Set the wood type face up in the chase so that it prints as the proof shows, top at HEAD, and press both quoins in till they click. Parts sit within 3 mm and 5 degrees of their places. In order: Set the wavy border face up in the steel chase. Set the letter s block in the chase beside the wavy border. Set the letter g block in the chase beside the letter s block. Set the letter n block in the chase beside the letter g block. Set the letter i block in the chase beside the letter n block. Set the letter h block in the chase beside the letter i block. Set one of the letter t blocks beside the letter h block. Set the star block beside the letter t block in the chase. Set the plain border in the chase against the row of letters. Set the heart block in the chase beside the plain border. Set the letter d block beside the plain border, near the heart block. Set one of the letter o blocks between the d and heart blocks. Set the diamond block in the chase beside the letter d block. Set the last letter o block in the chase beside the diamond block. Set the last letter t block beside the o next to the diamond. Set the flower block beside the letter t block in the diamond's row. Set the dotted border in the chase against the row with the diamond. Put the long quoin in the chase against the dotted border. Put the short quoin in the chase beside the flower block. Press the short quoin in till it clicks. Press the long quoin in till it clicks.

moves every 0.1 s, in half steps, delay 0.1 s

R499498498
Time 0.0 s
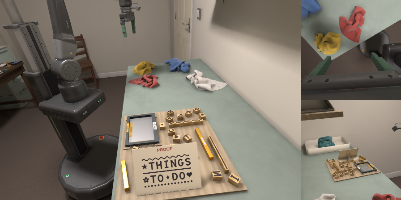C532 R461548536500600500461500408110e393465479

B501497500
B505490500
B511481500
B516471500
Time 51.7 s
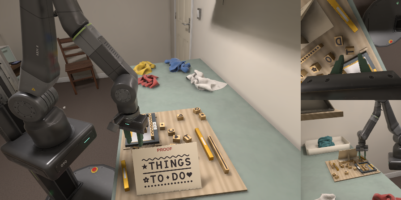C532 R475616360500600501408500539038e437475377

R498502496
hold
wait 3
R500500502
hold
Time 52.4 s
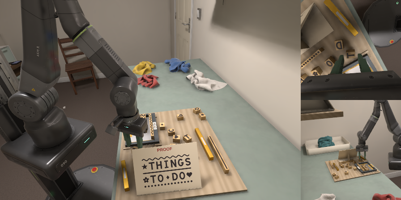C532 R475617358500600500408500540038e438475376

hold
hold
R498508500
R498518500
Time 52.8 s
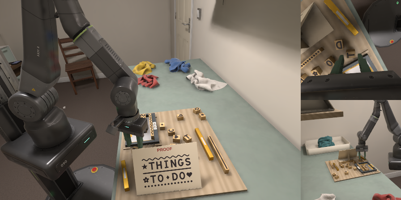C532 R475617359500600500408500540038e438475376

R500522500
R500520500
R498514500
R498506500
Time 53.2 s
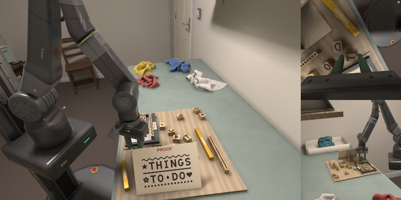C532 R475622359500600500408500540038e442478376

hold
hold
R498500498500500500487
hold
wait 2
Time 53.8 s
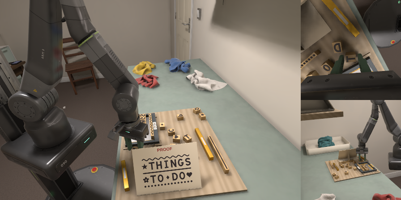C532 R475622358500600500408500540037e444479376

hold
hold
R500472500
R500446504500498500500
R505444528500482498500
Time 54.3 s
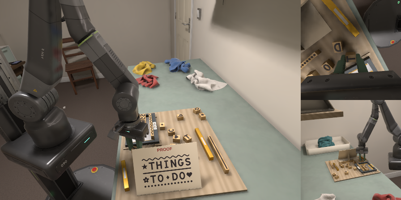C532 R475622358499600500408500540028e441477376

R514458551500466500500
R520476568500458500500
R523492574500456500500
R520504566500458500500
